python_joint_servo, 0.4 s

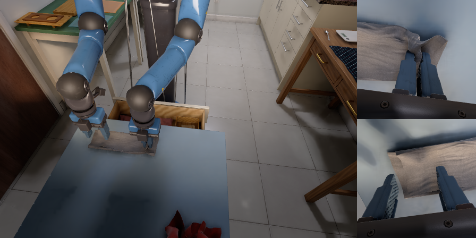R joints -12 15 78 0 -93 12, 519 -121 155, 0 1 -100, -1 100 1, 56. L joints -19 19 69 0 -88 19, 519 61 133, 0 0 -100, 0 100 0, 9. Torso joints 756. Base. Camera 892 199 727, -65 -5 -76, -11 99 3
right.servo_j([-0.208, 0.265, 1.358, 0.008, -1.625, 0.201])
right.gripper.move(0.056)
left.servo_j([-0.340, 0.324, 1.204, -0.001, -1.529, 0.336])
left.gripper.move(0.009)
torso.move(0.756)
base.move(0.000, 0.000, 0.000)

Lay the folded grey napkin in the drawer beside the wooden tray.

right.servo_j([-0.259, 0.283, 1.346, 0.009, -1.633, 0.253])
left.servo_j([-0.339, 0.325, 1.188, 0.002, -1.519, 0.334])
left.gripper.move(0.007)
